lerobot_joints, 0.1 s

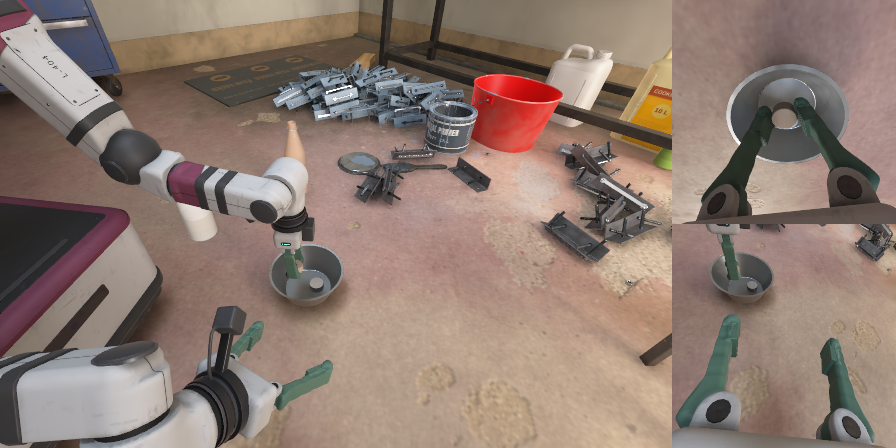R joints 27 -8 71 44 -69 -64, 530 9 166, 30 77 -57, 93 -36 0, 100. L joints 28 3 59 4 -87 11, 471 244 74, -1 0 -100, -8 100 0, 26. Torso joints 130. Camera 629 -194 586, -12 74 -66, 99 16 0
{"right_j1.pos": 27.3, "right_j2.pos": -7.6, "right_j3.pos": 71.4, "right_j4.pos": 43.6, "right_j5.pos": -69.3, "right_j6.pos": -64.4, "right_grip.pos": 100, "left_j1.pos": 28.1, "left_j2.pos": 2.6, "left_j3.pos": 59.4, "left_j4.pos": 4.2, "left_j5.pos": -86.8, "left_j6.pos": 11.0, "left_grip.pos": 26, "t1.pos": 130.0}

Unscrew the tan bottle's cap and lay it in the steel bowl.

{"right_j1.pos": 27.3, "right_j2.pos": -7.6, "right_j3.pos": 71.3, "right_j4.pos": 43.6, "right_j5.pos": -69.3, "right_j6.pos": -64.4, "right_grip.pos": 100, "left_j1.pos": 30.0, "left_j2.pos": 2.5, "left_j3.pos": 49.1, "left_j4.pos": 4.3, "left_j5.pos": -78.0, "left_j6.pos": 10.9, "left_grip.pos": 0, "t1.pos": 130.0}
